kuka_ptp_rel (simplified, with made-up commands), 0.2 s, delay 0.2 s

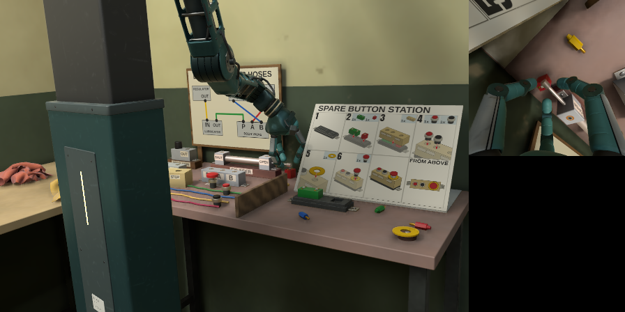R joints -22 18 62 -46 -70 -80, 517 90 60, 19 2 -98, -48 87 -8, 39, tips 0 -28 152, 24 14 152, -24 14 153. Torso joints 789. Base. Camera -522 -747 366, 68 70 -21, 71 -71 -6

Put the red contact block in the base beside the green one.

PTP_REL {A1 0.04, A2 2.18, A3 -6.46, A4 -1.74, A5 3.17, A6 3.84}
GRIP(35.7)
SET_thumb({thumb_x 0.0, thumb_y 2.2, thumb_z -0.1})
SET_index({index_x -1.7, index_y -0.7, index_z 0.4})
SET_middle({middle_x 3.5, middle_y -2.5, middle_z 0.8})
